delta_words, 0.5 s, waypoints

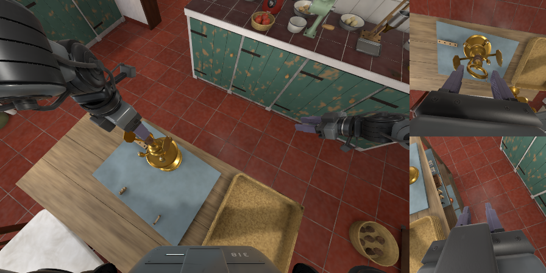R 403 508 255, -46 77 45, 70 0 71, 36. L -202 362 166, 0 100 0, 85 -1 -53, 62. Base. Head 0 69. Camera 779, 0 93 36, 100 0 0

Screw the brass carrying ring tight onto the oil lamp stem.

R right 0 tipaway 0 L away 1 ccw 49 close 39 B500500500 E501500
